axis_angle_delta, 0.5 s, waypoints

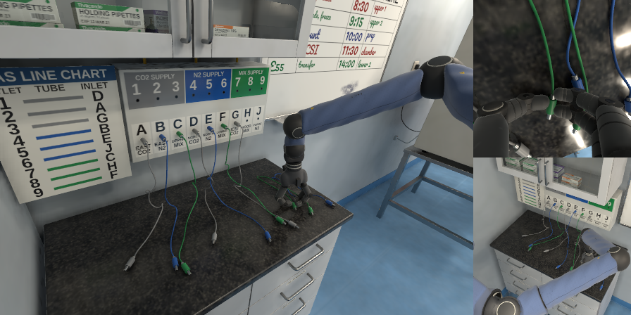R 742 -446 4, -13 -9 -99, -52 -84 14, 6, tips 0 -16 157, 15 11 158, -15 13 159. Base. Camera 367 320 644, 60 -64 -47, -70 -71 7

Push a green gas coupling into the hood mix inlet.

position: 0.0 -0.1 1.8; rotation: 1.00 0.08 0.01 0.3; gripper: 0.0; thumb: 0.0 1.3 -0.7; index: 0.0 -1.0 -0.5; middle: 0.0 -1.3 -0.5
base: 0.0 0.0 0.0
